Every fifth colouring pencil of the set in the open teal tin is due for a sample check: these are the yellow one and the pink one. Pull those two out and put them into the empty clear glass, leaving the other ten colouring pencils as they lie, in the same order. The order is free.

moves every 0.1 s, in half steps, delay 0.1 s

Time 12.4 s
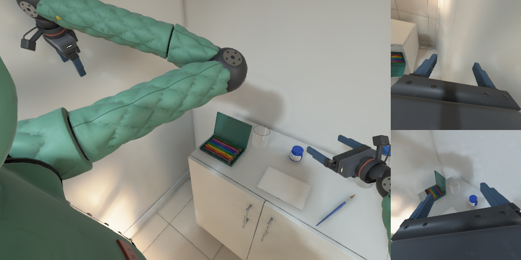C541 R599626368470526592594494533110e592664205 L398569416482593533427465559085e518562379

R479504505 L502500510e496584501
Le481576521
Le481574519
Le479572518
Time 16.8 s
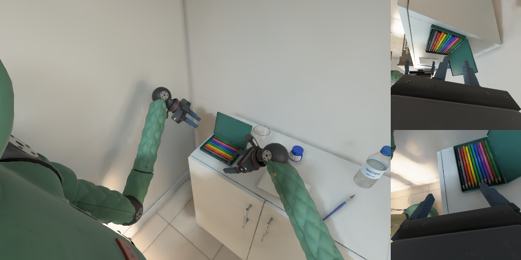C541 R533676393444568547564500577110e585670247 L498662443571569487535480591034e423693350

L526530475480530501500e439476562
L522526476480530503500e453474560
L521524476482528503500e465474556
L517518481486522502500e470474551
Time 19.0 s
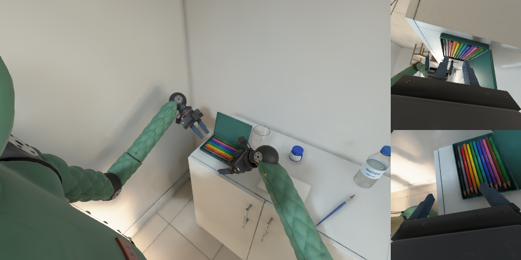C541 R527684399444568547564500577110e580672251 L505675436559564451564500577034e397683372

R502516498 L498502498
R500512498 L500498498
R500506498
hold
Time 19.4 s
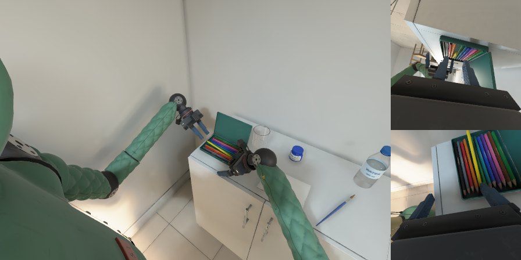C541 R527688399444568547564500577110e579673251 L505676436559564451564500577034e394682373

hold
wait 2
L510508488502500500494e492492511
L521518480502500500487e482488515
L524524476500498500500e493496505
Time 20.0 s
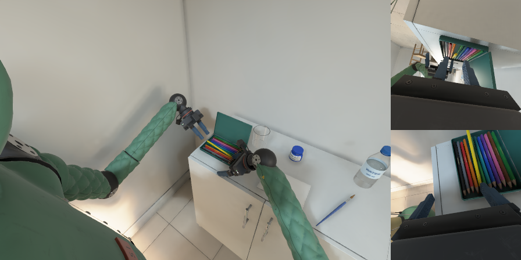C541 R527688399444568547564499577110e579674251 L506677436559564451564500577034e393681374

L524524476500498500500
L523522478
L519516483
L510510488
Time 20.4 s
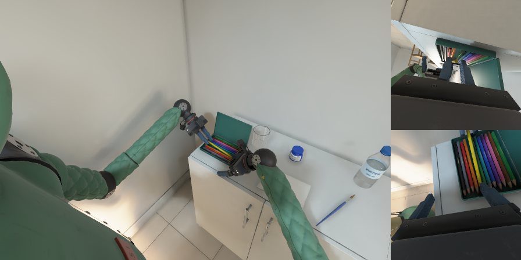C541 R527688399444568547564499577110e579674251 L511683431559564452563500577021e392682373

L503502493
hold
L500496498500500500479
hold
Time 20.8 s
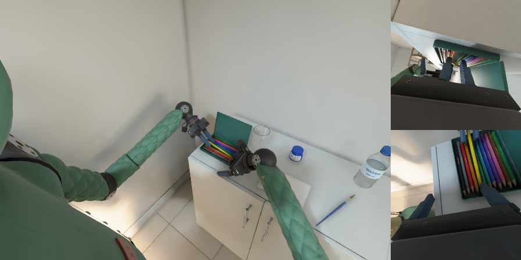C541 R527688399444568547564499577110e579674251 L513685430559564452563500577021e392682372

hold
hold
hold
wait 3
R503478491
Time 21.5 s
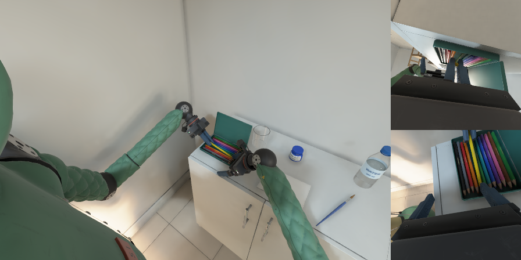C541 R527688399444568547564499577110e579674251 L513685430559564451563500577007e392682372

R503456483 L500492498
R500446460 L498474498
R493452434e514498461 L496450499
R491458420 L495424493502500502500
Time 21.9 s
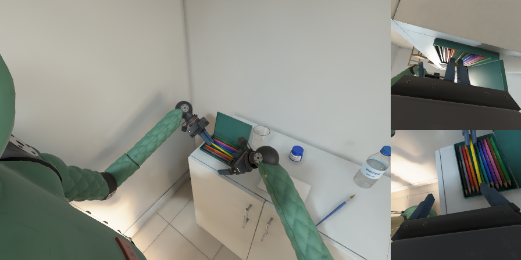C541 R528681395444568547564500577110e582672248 L513683430559564451563500577007e392682373

R492468422 L496412488506502501500
R496474438 L500414488515508506500e488456561
R495482458 L504426489524512510500e480440578
R497490480 L505430495531514513500
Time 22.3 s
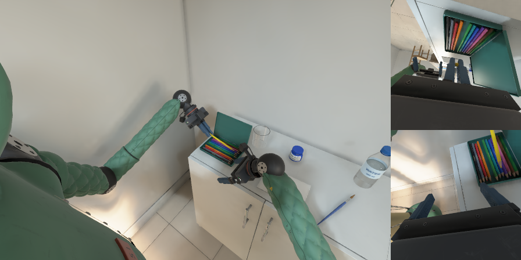C541 R526674380444568547564500577110e585672236 L512666429557568454565497576007e391677380

R499496492 L511432492532514513500e502438575
L517432491532514511500e501428581
L519430491532514513500e502416585
L523432490532514513500e513414581
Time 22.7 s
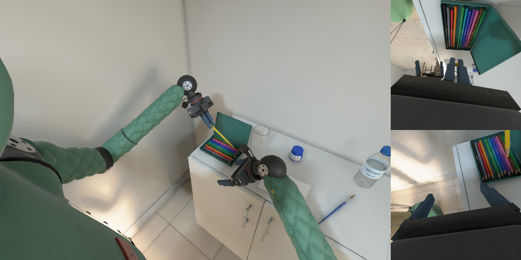C541 R526673378444568547564500577110e585671234 L514652428545583467573487567007e388663396

L525434492532514513500e521412578
L529436493532514511500e530414570
R498498500 L502498498500500500500
hold
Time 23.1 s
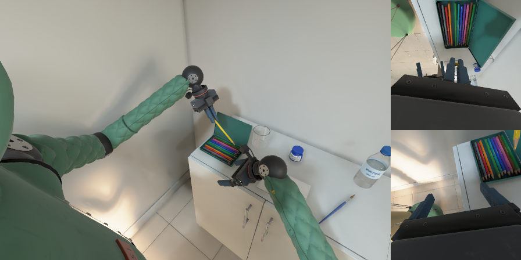C541 R526673377444568547564500577110e585671234 L517645426539588475577482561007e388654405

hold
hold
hold
L539500494489502492500
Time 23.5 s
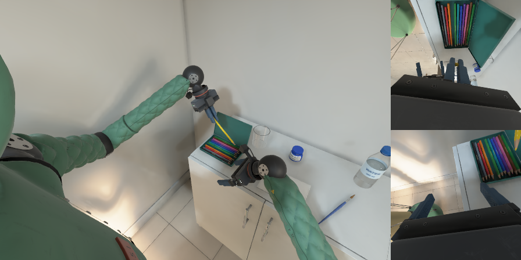C541 R526673377444568547564500577110e585671234 L517645426539589476578483561007e389654405

L579500489479506483500
L597496488480510479500
L598490490486514474500
L586482490493518469500
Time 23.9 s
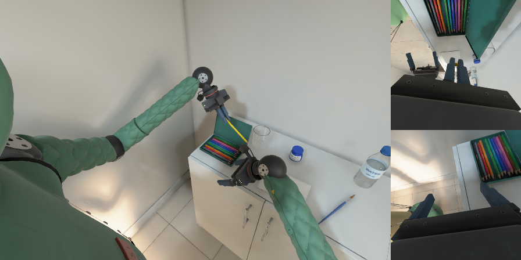C541 R526673378444568547564500577110e585671234 L533645425547580462579481558007e401657403

L572476492499520470500
L562474494505520471500
L556476497509522470500
L546476499512522472500
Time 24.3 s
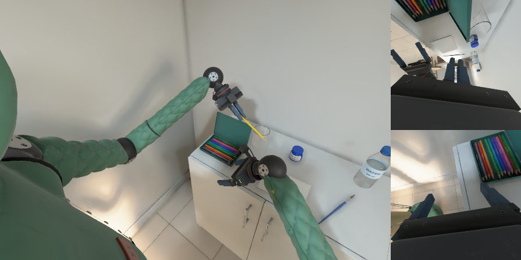C541 R526673377444568547564500577110e585671234 L548641424557568454581463546007e414660401

L542472499514522473500
L538474500518520475500
L534474499521520476500
L530474499521520478500
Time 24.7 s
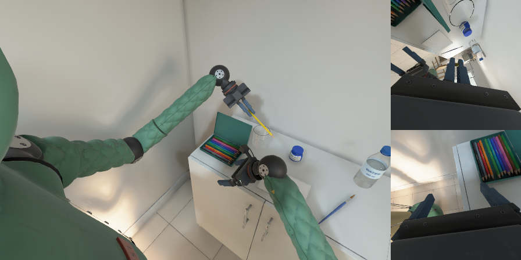C541 R526673377444568547564500577110e585671234 L557636424562562452578444528007e422659401

L526472500523520478500
L524476500525518480500
L523476502525518482500
L519476503528516483500
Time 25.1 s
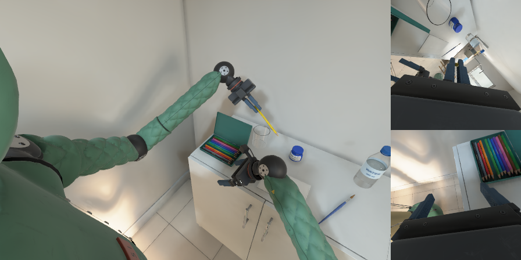C541 R526673377444568547564500577110e585671234 L563631425564561453571429505007e426657402

L517478503530514485500
L514480502530514487500
L512480502531514489500
L511484504533512491500
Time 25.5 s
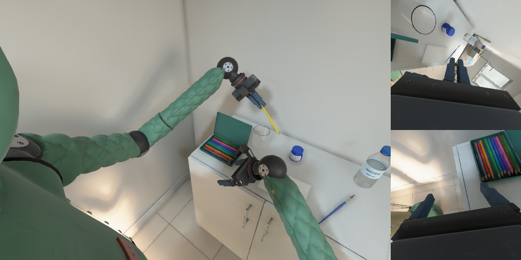C541 R526673377444568547564500577110e585671234 L567627426566563459562424482007e429653405

L509486505535510492500
L507488505536508496500
L505488505536504498500
L503492506536502500500
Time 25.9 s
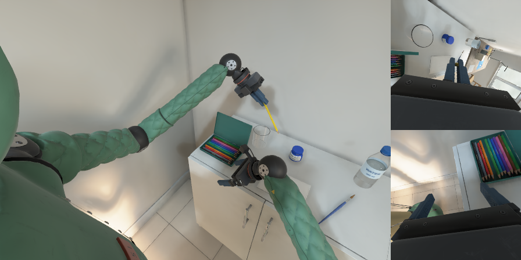C541 R526673377444568547564500577110e585671234 L569625427566569472557429458007e429649408

L501494506537500502500
L499496506537498504500
L497500507537496506500
L497502505534494507500
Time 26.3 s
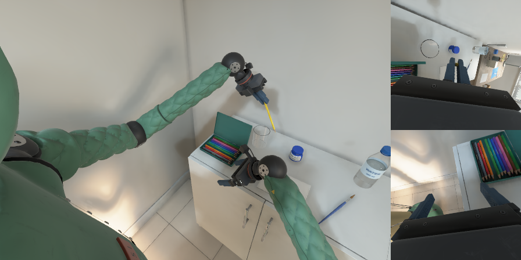C541 R526673377444568547564500577110e585671234 L570625429565576492558444441007e427645411

L495502507534492507500
L495504507534490509500
L493506505534488511500
L493508505532486513500
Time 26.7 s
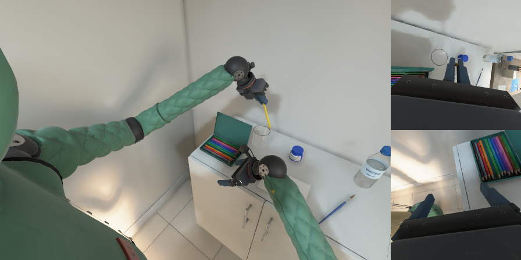C541 R526673377444568547564500577110e585671234 L569626431560579516565464433007e425642414

L491506506532486511500
L492506503528486510500
L492506503520488509500
L496502501511494504500
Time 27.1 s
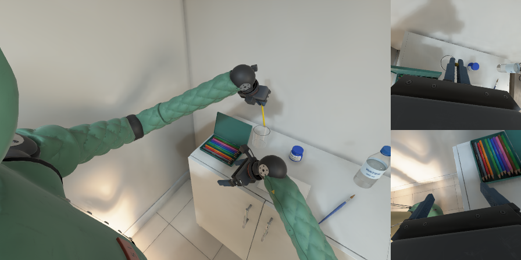C541 R526673377444568547564500577110e585671234 L568629432551577538574484435007e425639415

hold
hold
L498496498
hold
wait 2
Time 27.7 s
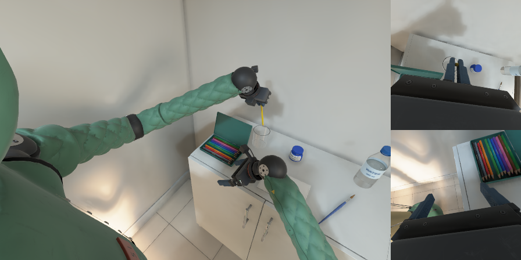C541 R526673377444568547564500577110e585671234 L567629433549577541575487435007e426639416

L496498499
hold
hold
hold
L502520498
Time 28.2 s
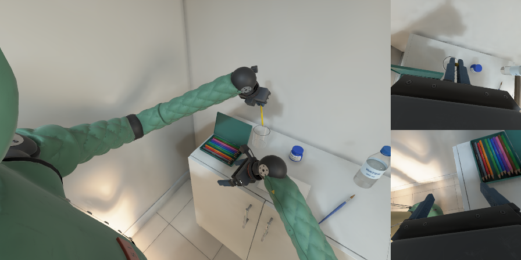C541 R526673377444568547564500577110e585671234 L567629433549577541575487435007e425639416

L506544499
L506560499
L506562499
L504560499e498520486
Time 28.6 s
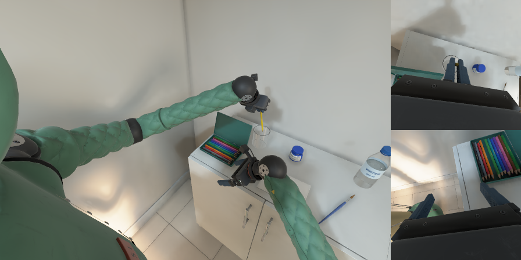C541 R526673377444568547564500577110e585671234 L568639433549577541575487435007e424643414

L506558499
L504546499
L502538498
L502522500
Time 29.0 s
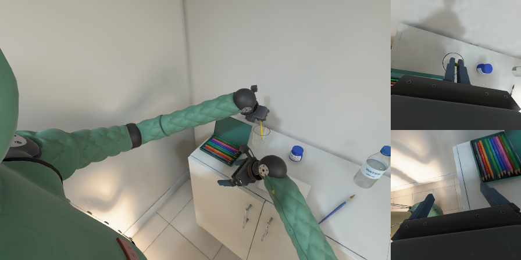C541 R526673377444568547564500577110e585671234 L569651433549577541575487435007e423647411

L502514500500500500523
hold
hold
L498496498
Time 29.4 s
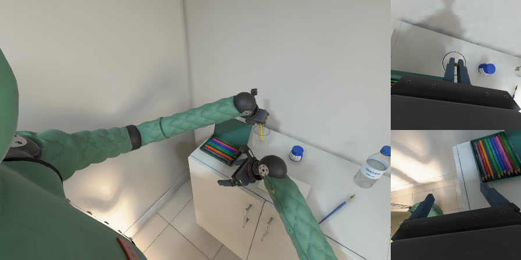C541 R526673377444568547564500577110e585671234 L570654433549577541575487435019e422649409

hold
hold
hold
hold
L500480490489494498500
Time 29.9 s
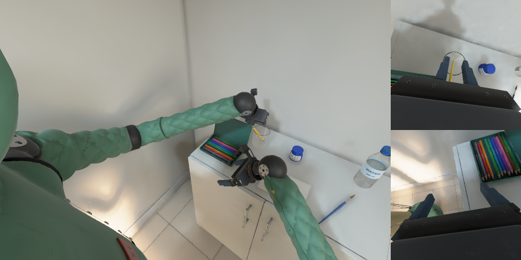C541 R526673377444568547564500577110e585671234 L570654433549577541575487435030e422649410

L501464484481486495500
L497456480474484492500
L489458482470482491500
L481464485468480491500e511508490
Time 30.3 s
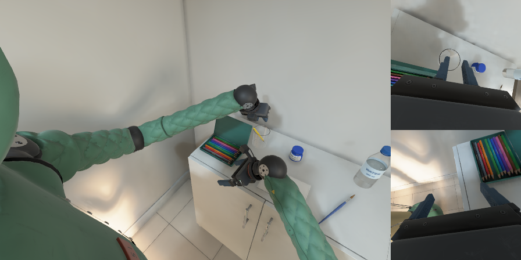C541 R526673377444568547564500577110e585671234 L569647430549580534580474446030e425650408

L476472490468480491500
L468476493468482489500
L465484496470482489500
L459488498468482491500
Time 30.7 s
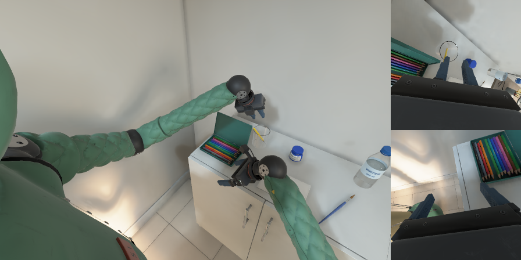C541 R526673377444568547564500577110e585671234 L564642428551583522584457466030e424652406

L456494501468482491500
L452500504468482491500
L448504506468482491500
L445508509468482491500
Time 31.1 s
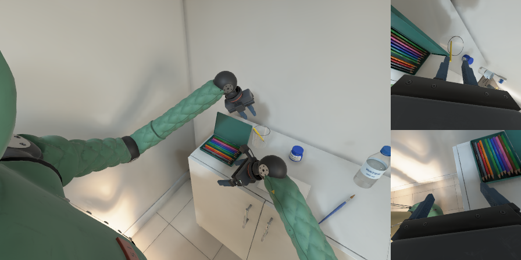C541 R526673377444568547564500577110e585671234 L554642429555583509583446489030e419658402

L445512511468482493503
L443516511466482493500
R500498500 L441518514466484493500
R504500510 L442522515468484493500
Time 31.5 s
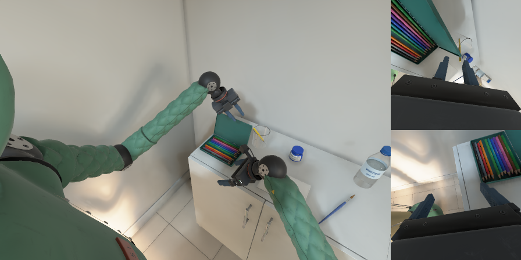C541 R526673377444568547564500577110e585671234 L542645432559580496580442514033e410665396

R510502523 L440526518467482495500
R516504536 L442532515467484497500
R521504545 L440536518465484498500
R522504547 L442538519465484498500
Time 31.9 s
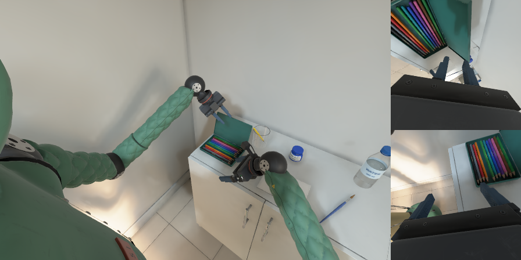C541 R528674384444568547564500577110e585671238 L529652436563576484575445538033e400670390

R524502549 L446538519465486499500
R524502551 L451540520466486501500
R524504549 L456542519466486501500
R522504547 L462544518464488504500
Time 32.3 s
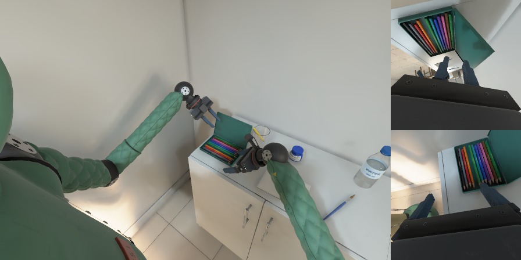C541 R533675395444568547564500577110e585669247 L518661441566570473569458559033e394675383

R519508545e489498546 L468546517464490506500
R517512540e487500543 L478546516465492508500
R511516529 L486544514467494509500
R505516517 L496536511473496510500
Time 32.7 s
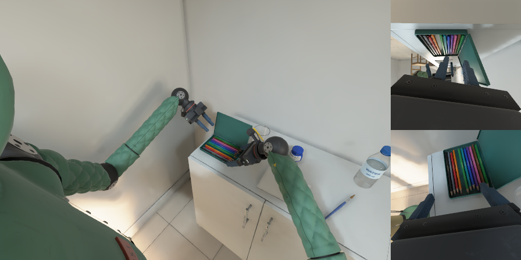C541 R537678404443568546564500577110e584668256 L512671445566563459566478572033e393677380

R501514508 L499524504481498509500
R498506502 L502510500490498504500
L500500498
hold
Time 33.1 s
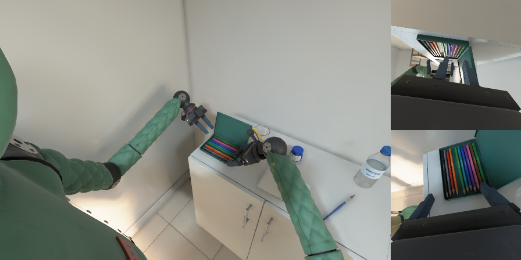C541 R537681406444568547564500577110e583669258 L512676446564561453565490575033e396677381

hold
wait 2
L502496498
L504496497
hold
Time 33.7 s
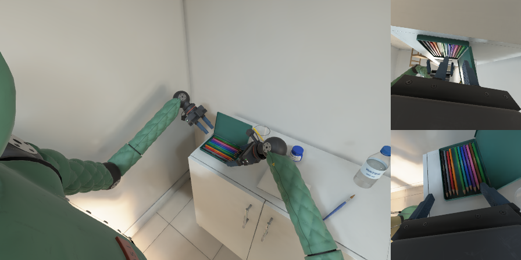C541 R537681406444568547564500577110e583669258 L512676446564561453565490575033e396677381

hold
hold
R491510506
R482522513
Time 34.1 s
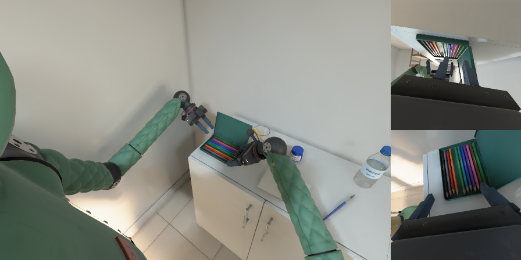C541 R537681407444568547564500577110e583669258 L512676446564561453565490575033e396677381

R484524511
R494516503
R499514496
R499512496
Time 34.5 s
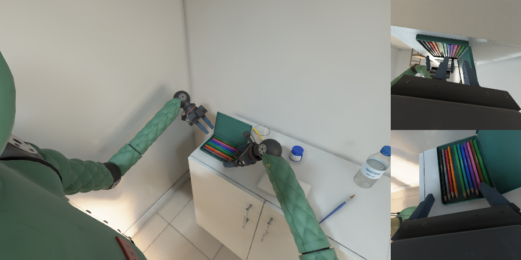C541 R535686409444568547564500577110e580670259 L512676446564561453565490575033e396677381

hold
R500500498
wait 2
R500500498
hold
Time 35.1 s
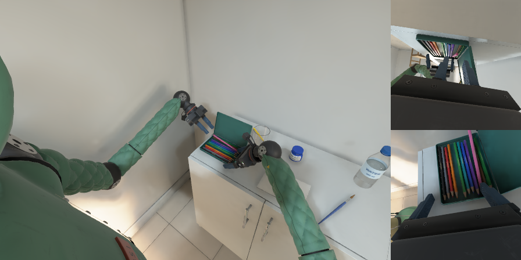C541 R535688409444568547564499577110e580670259 L512676446564561453565490575033e396677381

hold
hold
L511508490500500502494
L521518482500502502487
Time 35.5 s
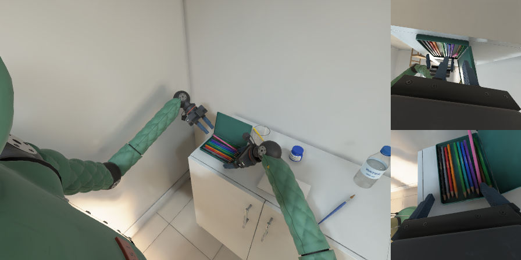C541 R535688409444568547564499577110e580671259 L512676446564561453565490575033e396677381

L527524479502502500500
L527522481
L523522482
L519516483
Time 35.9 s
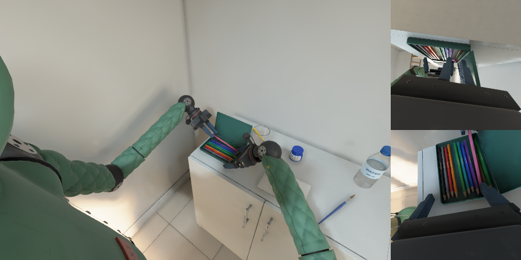C541 R535688409444568547564499577110e580671259 L518682442563561453566490575020e399678379

L510508488
hold
hold
L500496498500500500480
hold
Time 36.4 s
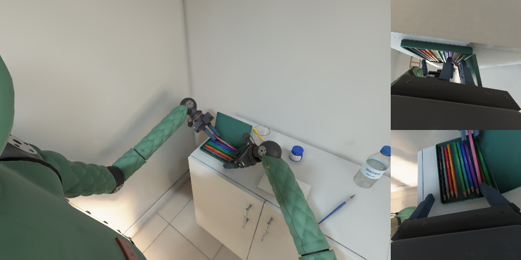C541 R535688409444568547564499577110e580671259 L520684441563561453566490575020e400679378

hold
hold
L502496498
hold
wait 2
